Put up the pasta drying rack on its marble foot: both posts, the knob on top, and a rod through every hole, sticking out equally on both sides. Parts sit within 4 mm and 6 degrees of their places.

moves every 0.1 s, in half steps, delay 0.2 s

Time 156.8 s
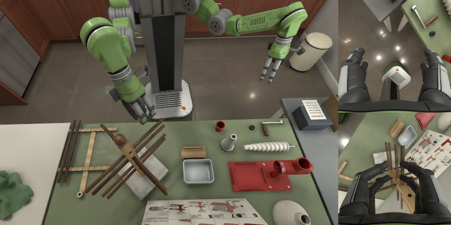C560 R476625325522594475566467432022t518481647i518519647m482519647r482481646e453613401 L622661401514598486437498422126t518574647i518426647m482426647r482574647e561633456

R433522569514504514500
R416526547516502514500
R403530529516498514500
R399534515514494514500
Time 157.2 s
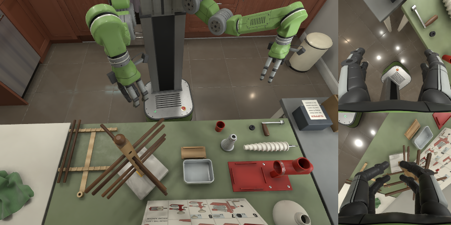C560 R463629340512598482565479427022t518481647i518519647m482519647r482481646e448610416 L622661401514598486437498422126t518574647i518426647m482426647r482574647e561633456

R398536505512490514500
R399536501510488513500
R398536497510486513500
R400540495510484513500
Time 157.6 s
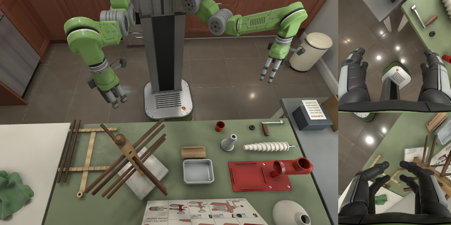C560 R439638342503600492573493432022t518481647i518519647m482519647r482481646e441608417 L622661401514598486437498422126t518574647i518426647m482426647r482574647e561633456

R403542490508482513500
R405546488508480513500
R407548488508478513500
R411550487506476515500
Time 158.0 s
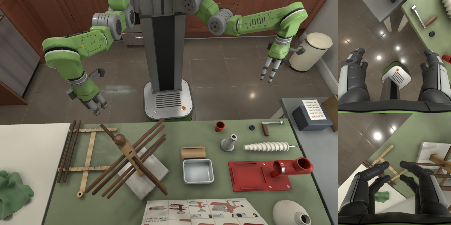C560 R417648340495600500582504443022t518481647i518519647m482519647r482481646e434609413 L622661401514598486437498422126t518574647i518426647m482426647r482574647e561633456

R413556487506474515500
R415560488506472515500
R420564490504470516500
R426568491505470518500
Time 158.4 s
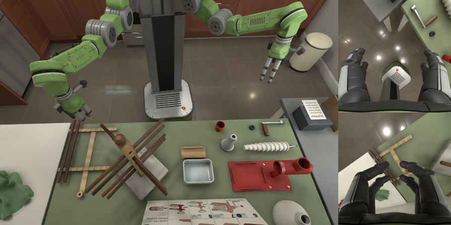C560 R398660337484599504591516461022t518481647i518519647m482519647r482481646e428614408 L622661401514598486437498422126t518574647i518426647m482426647r482574647e561633456

R432574492505468518500
R441576495503466518500
R449580500503468518500
R460580502502468516500
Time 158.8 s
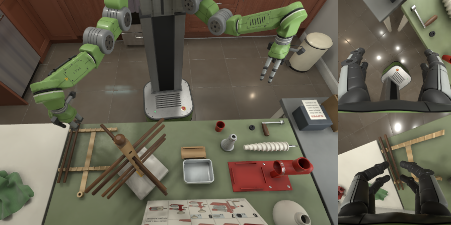C560 R385675336474596504595527481022t518481647i518519647m482519647r482481646e425621407 L621661401514598486437498422126t518574647i518426647m482426647r482574647e561633456

R470578504502474514500
R481570505500480512500
R490552503499488506500
R498530502498494502500
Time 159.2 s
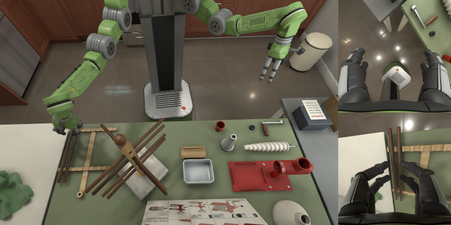C560 R377691336464593501593536501022t518481647i518519647m482519647r482481646e425630409 L621661401514598486437498422126t518574647i518426647m482426647r482574647e561633456

R500512502
hold
hold
hold
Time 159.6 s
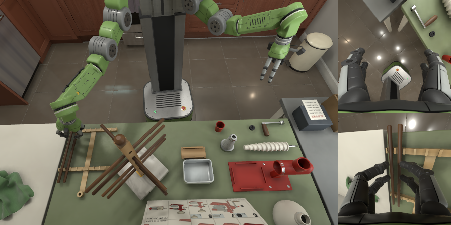C560 R377696336463593499593537503022t518481647i518519647m482519647r482481646e425632410 L622661401514598486437498422126t518574647i518426647m482426647r482574647e561633456

hold
hold
R502498500
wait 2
R500500502
hold
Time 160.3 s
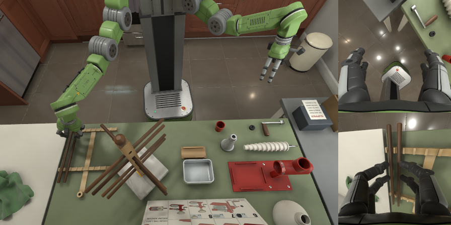C560 R377696336463593499593537503022t518481647i518519647m482519647r482481646e425632410 L622661401514598486437498422126t518574647i518426647m482426647r482574647e561633456

hold
R500506502
R501516504
R501528504
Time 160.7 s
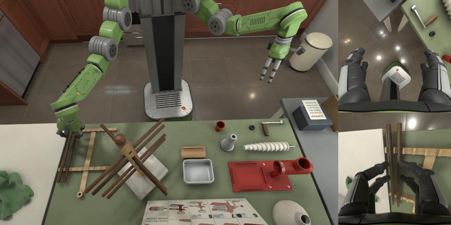C560 R377696336463593499593537503022t518481647i518519647m482519647r482481646e425632410 L622661401514598486437498422126t518574647i518426647m482426647r482574647e561633456

R500534502498500502500
R500534502
R500530502
R500522502
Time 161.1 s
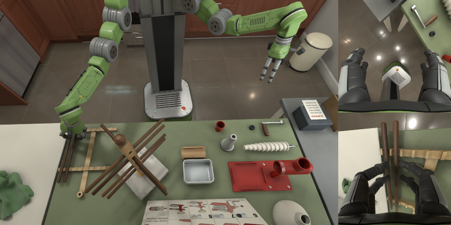C560 R377703336462593499593538503022t518481647i518519647m482519647r482481646e425634409 L622661401514598486437498422126t518574647i518426647m482426647r482574647e561633456

R500512502
R500504502
hold
hold
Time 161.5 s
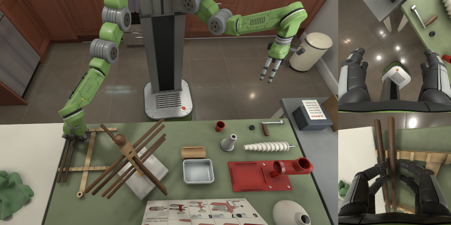C560 R377707336462593499592538503022t518481647i518519647m482519647r482481646e425635409 L622661401514598486437498422126t518574647i518426647m482426647r482574647e561633456

hold
R498498502t500505500i500495500m500495500r500504500
R496498503
R496498501t500505500i500495500m500495500r500504500
R496498501t500505500i500495500m500495500r500505500
Rt500505500i500495500m500495500
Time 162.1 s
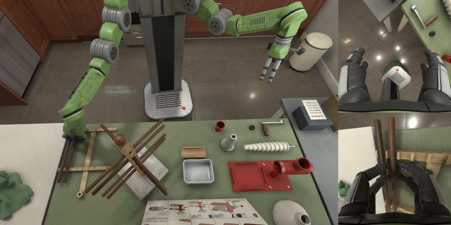C560 R377707336462593499592538503013t518486647i518515647m482515647r482485646e425635409 L622661401514598486437498422126t518574647i518426647m482426647r482574647e561633456

Rt500505500i500495500m500495500r500505500
Rt500502499i500498499m500498499r500501499
Rt500505498i500493497m500493497r500506498
Rt500508496i500488495m500489495r500510496
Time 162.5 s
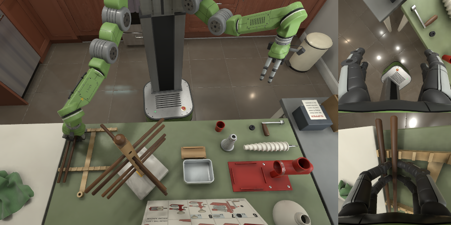C560 R377707336462593499592538503009t518488647i518513647m482512647r482487647e425635409 L622661401514598486437498422126t518574647i518426647m482426647r482574647e561633456

Rr500510496
hold
R500490502
R500478502
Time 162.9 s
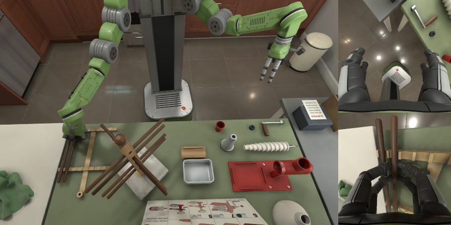C560 R377707336462593499592538503007t518489647i518512647m482512647r482488646e425635409 L621661401514598486437498422126t518574647i518426647m482426647r482574647e561633456

R500458502
R504440501500496500500
R514424500498488502500
R522412497499480504500
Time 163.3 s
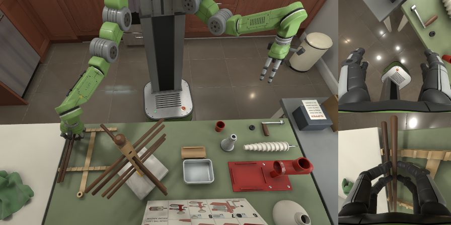C560 R377697336462592497592538505007t518489647i518512647m482512647r482488646e425634410 L621661401514598486437498422126t518574647i518426647m482426647r482574647e561633456

R532404497499474504500
R540398496497468505500
R544398499497468505500
R549400501497468507500
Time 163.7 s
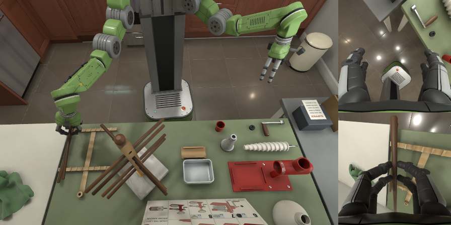C560 R383679335460591488589541520007t518489647i518512647m482512647r482488646e429631416 L622661401514598486437498422126t518574647i518426647m482426647r482574647e561633456

R551402502497468507500
R553404504499468504500
R556404508499470504500
R558408509497472507500
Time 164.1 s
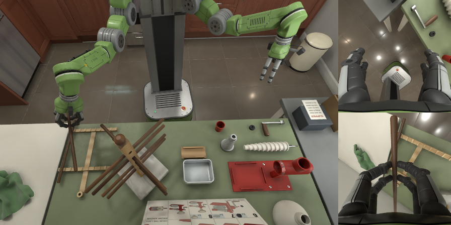C560 R396655335461589475578546541007t518489647i518512647m482512647r482488646e434627421 L622661401514598486437498422126t518574647i518426647m482426647r482574647e561633456

R560410511497472507500
R563412515499474506500
R563420517499476506500e521486503
R561434515499480506500
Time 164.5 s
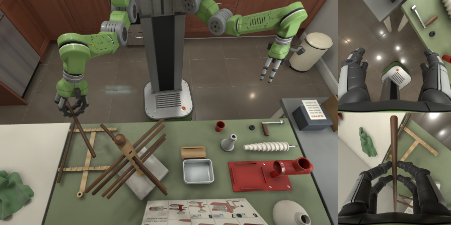C560 R409636337462586465566551555007t518489647i518512647m482512647r482488646e438622425 L622661401514598486437498422126t518574647i518426647m482426647r482574647e561633456

R549456505499486506500
R538476496499490504500
R525492494
R513496494
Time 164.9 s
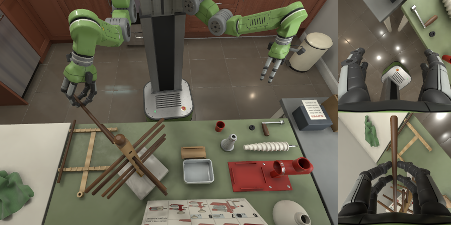C560 R419628337462584460558555560007t518489647i518512647m482512647r482488646e442620425 L622661401514598486437498422126t518574647i518426647m482426647r482574647e561634456

Re503514477
R500500500
R498500500500500500500
R498498502
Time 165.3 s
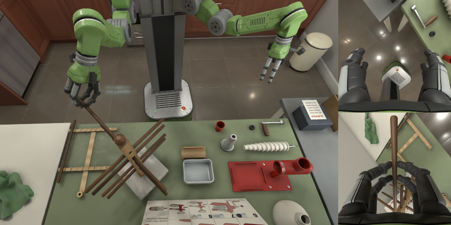C560 R420628336463584461558554560007t518489647i518512647m482512647r482488646e443621423 L622661401514598486437498422126t518574647i518426647m482426647r482574647e561634456

hold
R502500502
R506500499
R508500497
R510500497
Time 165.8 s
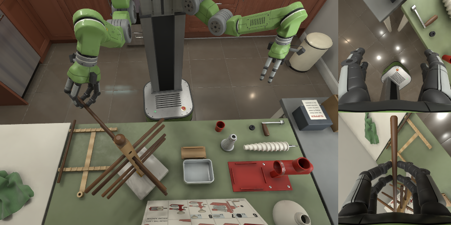C560 R421628336462584461558554560007t518489647i518512647m482512647r482488646e443621423 L622661401514598486437498422126t518574647i518426647m482426647r482574647e561634456

R511500494
R511498492
R507498495
R506500497
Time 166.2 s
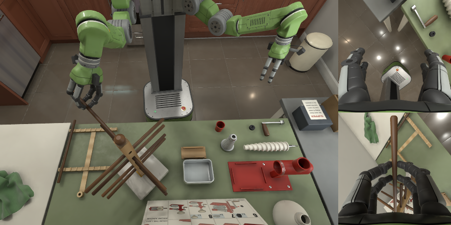C560 R423628334462584461558554560007t518489647i518512647m482512647r482488646e444620421 L622661401514598486437498422126t518574647i518426647m482426647r482574647e561634456

hold
hold
hold
hold
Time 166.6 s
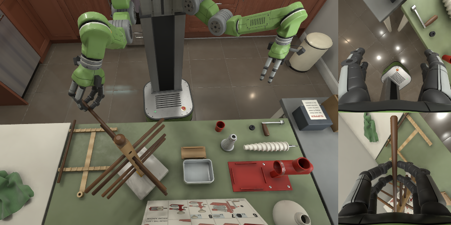C560 R424628334462584461558554560007t518489647i518512647m482512647r482488646e445620421 L622661401514598486437498422126t518574647i518426647m482426647r482574647e561634456

hold
R496498503
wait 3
R504498497
R509498491
R518498483500498500500
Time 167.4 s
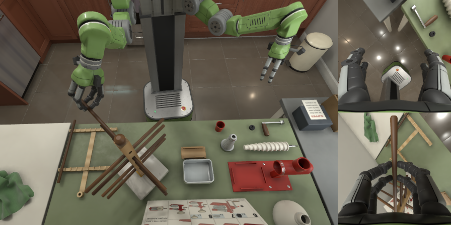C560 R424628333462584461558554560007t518489647i518512647m482512647r482488646e445620421 L622661401514598486437498422126t518574647i518426647m482426647r482574647e561634456

R525498476
R532498469
R537498462500498500500
R544498457
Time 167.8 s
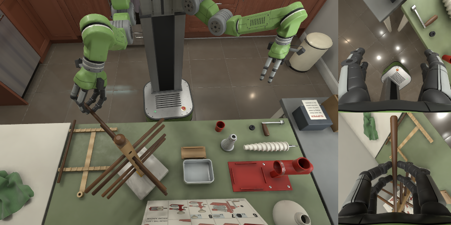C560 R429628329463584461558554561007t518489647i518512647m482512647r482488646e447618416 L622661401514598486437498422126t518574647i518426647m482426647r482574647e561634456

R550498456
R550498456
R550498454
R550498454
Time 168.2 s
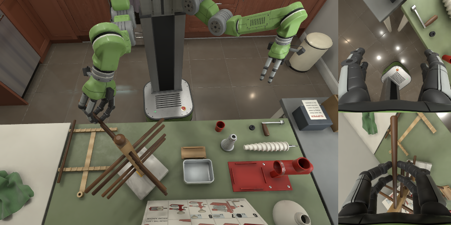C560 R440628317463584461557554562007t518489647i518512647m482512647r482488646e452614408 L622661401514598486437498422126t518574647i518426647m482426647r482574647e561634456

R548498454
R544498459
R537498466
R525498478498498500500
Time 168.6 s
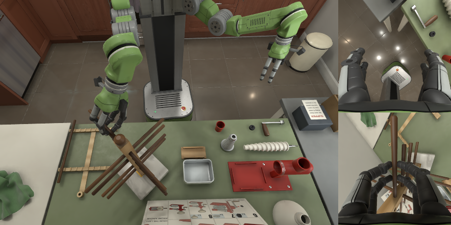C560 R450628307462584461557554562007t518489647i518512647m482512647r482488646e458608399 L622661401514598486437498422126t518574647i518426647m482426647r482574647e561634456

R513498490
hold
hold
hold
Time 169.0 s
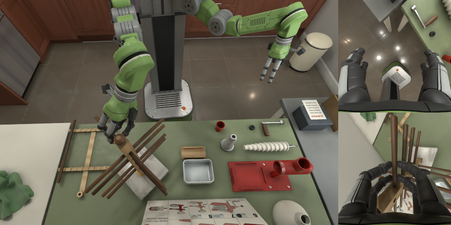C560 R454627303462584461557554562007t518489647i518512647m482512647r482488646e460606397 L622661401514598486437498422126t518574647i518426647m482426647r482574647e561634456

hold
Rt500504499i500494498m500495499r500504499
Rt500501500i500499500m500499500r500501500
R498498502t500499500i500501500m500501500r500499500
Rt500498500i500502500m500502500r500498500
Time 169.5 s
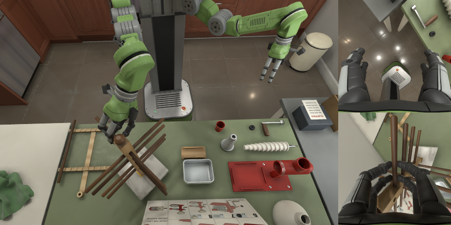C560 R454628304463584461557554562009t518488647i518513647m482512647r482487647e460606397 L622661401514598486437498422126t518574647i518426647m482426647r482574647e561634456

Rt500498499i500502499m500502499r500498499
Rt500497500i500503500m500503500r500497500
Rt500494500i500505500m500505500r500495500
Rt500495500
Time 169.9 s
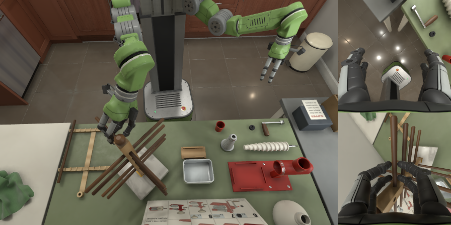C560 R454627303463584460557554562013t518486647i518515647m482514647r482485646e460606397 L622661401514598486437498422126t518574647i518426647m482426647r482574647e561634456

hold
hold
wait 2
R501492506
R502482512
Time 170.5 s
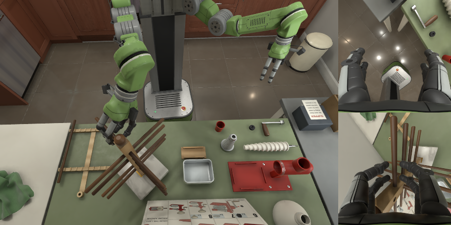C560 R454627304463584461557554562022t518481647i518519647m482519647r482481647e460606397 L622661401514598486437498422126t518574647i518426647m482426647r482574647e561634456

R501468522500502500500
R497454533
R480448541502506498500
R456450547504510497500
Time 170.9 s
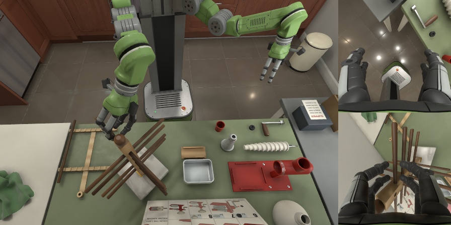C560 R455620309462584461557554561022t518481647i518519647m482519647r482481647e460604399 L622661401514598486437498422126t518574647i518426647m482426647r482574647e561634456

R433462554505516495500
R418478563505518495500
R413500566505520495500
R415522565507520495500
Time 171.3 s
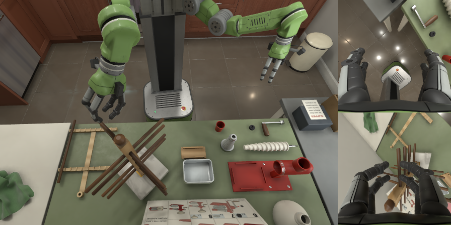C560 R443613319462586466565551556022t518481647i518519647m482519647r482481647e454601404 L622661401514598486437498422126t518574647i518426647m482426647r482574647e561634456

R416540563508520497500
R420552559506520497500
R423562552506520497500
R426570547504520497500
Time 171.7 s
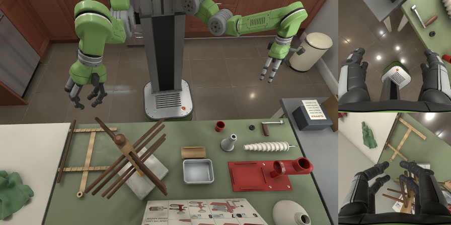C560 R424622334460588475575547547022t518481647i518519647m482519647r482481647e446608414 L622661401514598486437498422126t518574647i518426647m482426647r482574647e561634456

R430576543504520497500
R431580539504520497500
R432582530503518495500
R433586524501518496500
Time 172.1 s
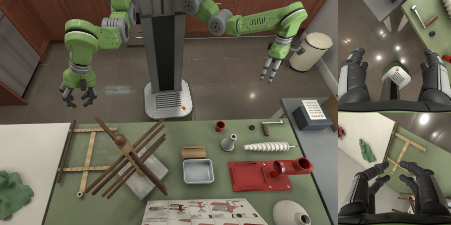C560 R411637342460590482581544538022t518481647i518519647m482519647r482481647e440619420 L622661401514598486437498422126t518574647i518426647m482426647r482574647e561634456

R434586518502520498500
R437586511502520498500
R436586504500518498500
R437588495500518498500
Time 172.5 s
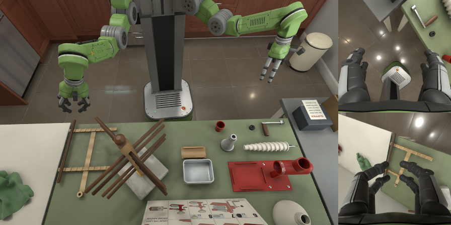C560 R395658346460591490588541525022t518481647i518519647m482519647r482481647e435630422 L622661401514598486437498422126t518574647i518426647m482426647r482574647e561634456

R435586487500518498500
R437584481499518496500
R437582473497518496500
R440580466498518498500
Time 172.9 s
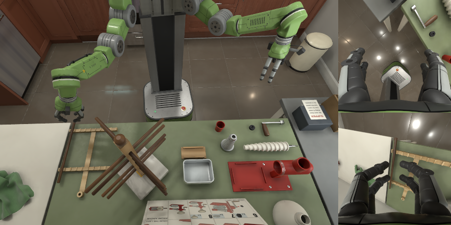C560 R381678343462592496591538513022t518481647i518519647m482519647r482481647e429636418 L622661401514598486437498422126t518574647i518426647m482426647r482574647e561634456

R451572467498514498500
R464564473498510498500
R480546485496506501500
R493526493
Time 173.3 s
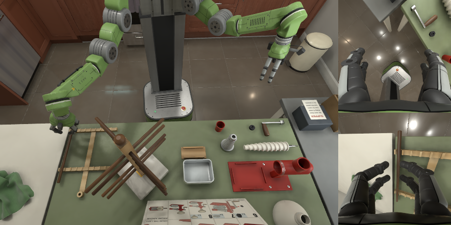C560 R371693337463593500593537503022t518481647i518519647m482519647r482481647e422636409 L621661401514598486437498422126t518574647i518426647m482426647r482574647e561634456

R500510498
hold
R502498502
hold
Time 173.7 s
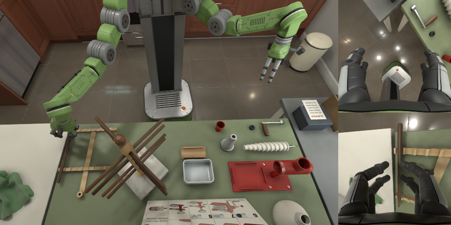C560 R370696336462593499593538503022t518481647i518519647m482519647r482481647e422636409 L622661401514598486437498422126t518574647i518426647m482426647r482574647e561634456

hold
hold
hold
R502498502
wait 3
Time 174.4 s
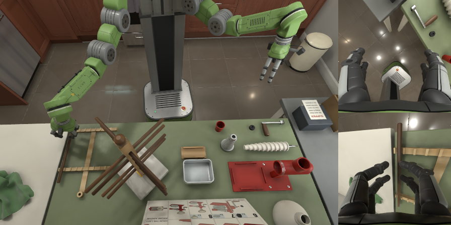C560 R371696336462593499593538503022t518481647i518519647m482519647r482481647e422637409 L622661401514598486437498422126t518574647i518426647m482426647r482574647e561634456

R500506502
R500516502
R500528502
R500534502
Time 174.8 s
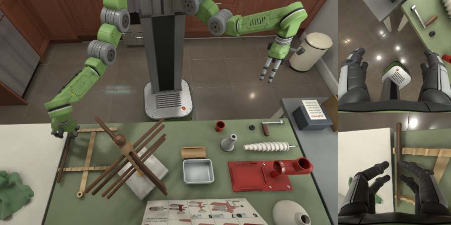C560 R371698336463593499593537503022t518481647i518519647m482519647r482481647e422637409 L622661401514598486437498422126t518574647i518426647m482426647r482574647e561634456

R500534502500500498500
R500530502
R500520502
R500512502
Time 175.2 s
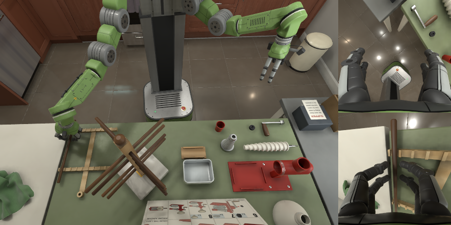C560 R371706336463593499593537503022t518481647i518519647m482519647r482481647e421638408 L621661401514598486437498422126t518574647i518426647m482426647r482574647e561634456

hold
hold
hold
R498498502t500505500i500494500m500494500r500505500
R496498503
